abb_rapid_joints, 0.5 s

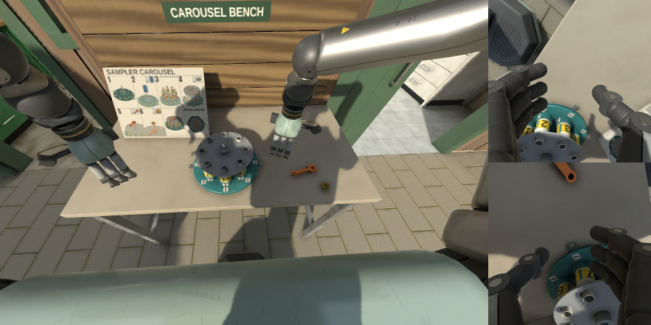R joints 124 29 -127 108 -62 23 9, 512 -162 137, -1 2 -100, -92 39 1, 47, tips 0 -33 145, 23 31 146, 0 31 147, -23 31 146. L joints 144 63 -131 128 -83 22 1, 406 339 193, 0 1 -100, 84 55 0, 52, tips 0 36 145, 23 -34 147, 0 -34 146, -23 -34 146. Torso joints 720. Base. Camera 127 -3 587, 58 -3 -81, -6 -100 0
T_ROB_R: MoveAbsJ [124.5,29.0,-126.9,108.3,-62.2,23.1,8.5], vmax, fine, tool0;
T_ROB_R: g_MoveTo 46.7;
T_ROB_R: Set_thumb [0.0,-33.0,145.1];
T_ROB_R: Set_index [23.0,31.2,146.3];
T_ROB_R: Set_middle [0.0,31.4,146.6];
T_ROB_R: Set_ring [-23.0,30.8,146.1];
T_ROB_L: MoveAbsJ [143.8,62.6,-131.4,127.8,-83.3,22.1,1.1], vmax, fine, tool0;
T_ROB_L: g_MoveTo 51.5;
T_ROB_L: Set_thumb [0.0,35.7,145.1];
T_ROB_L: Set_index [23.0,-33.6,146.6];
T_ROB_L: Set_middle [0.0,-33.5,146.3];
T_ROB_L: Set_ring [-23.0,-33.6,146.4];
Set_torso [720.1];
Set_base [0.0,0.0,0.0];

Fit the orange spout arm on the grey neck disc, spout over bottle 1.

T_ROB_R: MoveAbsJ [122.4,46.8,-129.6,111.6,-67.7,14.6,-30.8], vmax, fine, tool0;
T_ROB_R: Set_thumb [0.0,-33.1,145.6];
T_ROB_R: Set_index [23.0,31.3,146.2];
T_ROB_R: Set_middle [0.0,31.2,146.6];
T_ROB_R: Set_ring [-23.0,30.6,146.2];
T_ROB_L: MoveAbsJ [143.7,62.6,-131.5,127.8,-83.3,22.0,1.1], vmax, fine, tool0;
T_ROB_L: g_MoveTo 52.1;
T_ROB_L: Set_thumb [0.0,36.7,145.2];
T_ROB_L: Set_index [23.0,-33.7,146.5];
T_ROB_L: Set_middle [0.0,-34.0,146.7];
Set_base [0.1,-0.2,0.0];
